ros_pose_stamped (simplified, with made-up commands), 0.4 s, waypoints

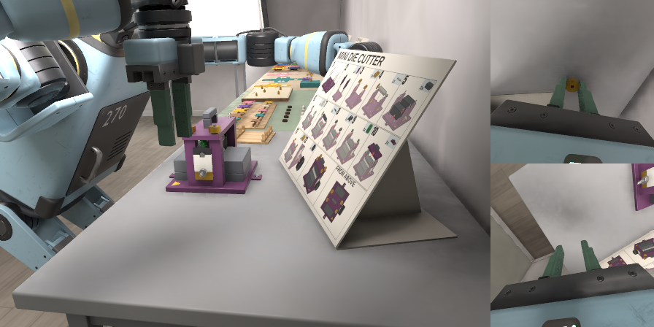R 370 -355 188, 0 0 -100, 20 98 0, 34. L 673 167 34, 0 0 -100, 100 -1 0, 24. Base. Camera 552 -825 311, -18 93 -33, 98 17 -4
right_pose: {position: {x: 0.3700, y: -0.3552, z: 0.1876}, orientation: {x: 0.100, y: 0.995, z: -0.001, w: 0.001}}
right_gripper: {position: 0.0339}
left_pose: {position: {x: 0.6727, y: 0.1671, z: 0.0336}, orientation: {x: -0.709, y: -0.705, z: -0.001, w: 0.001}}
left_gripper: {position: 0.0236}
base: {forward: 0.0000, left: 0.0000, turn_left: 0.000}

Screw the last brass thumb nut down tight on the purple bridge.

right_pose: {position: {x: 0.3698, y: -0.3552, z: 0.1877}, orientation: {x: 0.100, y: 0.995, z: -0.001, w: 0.001}}
left_pose: {position: {x: 0.6601, y: 0.1672, z: 0.1699}, orientation: {x: -0.681, y: -0.732, z: -0.002, w: 0.000}}
left_gripper: {position: 0.0119}
